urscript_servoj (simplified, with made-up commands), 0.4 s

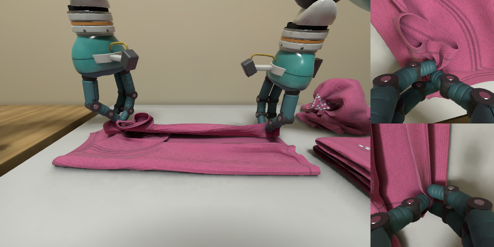R joints 77 60 -47 116 67 -95 67, 506 -183 41, 23 0 -97, 97 -1 23, 0, tips 0 -10 144, 12 3 146, -12 1 146. L joints 102 62 -75 113 -99 82 -142, 499 142 60, 17 0 -98, -79 60 -14, 0, tips 0 6 144, 12 -4 147, -12 4 143. Torso joints 406. Base. Head 0 23. Camera 192 0 170, 92 0 -39, 0 -100 0
right: servoj([1.3405, 1.0527, -0.8248, 2.0187, 1.1613, -1.6507, 1.1630])
right: rq_move(255)
right: set_thumb([0.000, -0.010, 0.144])
right: set_index([0.012, 0.003, 0.146])
right: set_middle([-0.012, 0.001, 0.146])
left: servoj([1.7820, 1.0871, -1.3104, 1.9745, -1.7328, 1.4292, -2.4733])
left: rq_move(255)
left: set_thumb([0.000, 0.006, 0.144])
left: set_index([0.012, -0.004, 0.147])
left: set_middle([-0.012, 0.004, 0.143])
set_torso([0.406])
set_base([0.000, 0.000, 0.0000])
set_head([-0.0014, 0.3984])

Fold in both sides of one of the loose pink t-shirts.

right: servoj([1.3224, 1.0572, -0.8290, 2.0402, 1.1370, -1.6376, 1.1754])
right: rq_move(254)
right: set_thumb([0.000, 0.017, 0.128])
right: set_index([0.012, -0.018, 0.133])
right: set_middle([-0.012, -0.022, 0.132])
left: servoj([1.7699, 1.0891, -1.3217, 1.9973, -1.7578, 1.4182, -2.5145])
left: rq_move(254)
left: set_thumb([0.000, -0.020, 0.127])
left: set_index([0.012, 0.020, 0.133])
left: set_middle([-0.012, 0.019, 0.134])
